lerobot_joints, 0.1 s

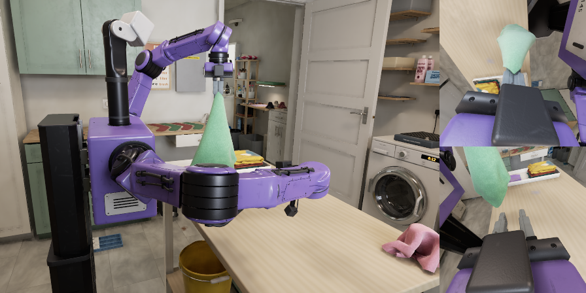R joints 132 75 41 106 16 -76 -73, 457 -201 1048, -4 96 -27, 100 4 1, 28. L joints 158 14 64 79 18 -128 -7, 383 30 1261, 1 0 -100, -95 32 -1, 5. Torso joints 697. Base. Camera -8 -959 1357, 37 90 -24, 93 -37 2
{"right_j1.pos": 132.1, "right_j2.pos": 74.5, "right_j3.pos": 41.1, "right_j4.pos": 106.0, "right_j5.pos": 16.4, "right_j6.pos": -75.9, "right_j7.pos": -73.1, "right_grip.pos": 30, "left_j1.pos": 157.6, "left_j2.pos": 13.8, "left_j3.pos": 64.5, "left_j4.pos": 78.8, "left_j5.pos": 18.2, "left_j6.pos": -127.6, "left_j7.pos": -7.2, "left_grip.pos": 5, "t1.pos": 697.3, "forward.pos": 0.0, "left.pos": 0.0, "turn_left.pos": 0.0}

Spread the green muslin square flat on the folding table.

{"right_j1.pos": 129.5, "right_j2.pos": 70.0, "right_j3.pos": 42.4, "right_j4.pos": 102.3, "right_j5.pos": 21.0, "right_j6.pos": -80.3, "right_j7.pos": -73.8, "right_grip.pos": 30, "left_j1.pos": 151.5, "left_j2.pos": 16.0, "left_j3.pos": 73.3, "left_j4.pos": 78.9, "left_j5.pos": 15.6, "left_j6.pos": -132.7, "left_j7.pos": -23.5, "left_grip.pos": 0, "t1.pos": 697.4, "forward.pos": 0.0, "left.pos": 0.0, "turn_left.pos": 0.0}
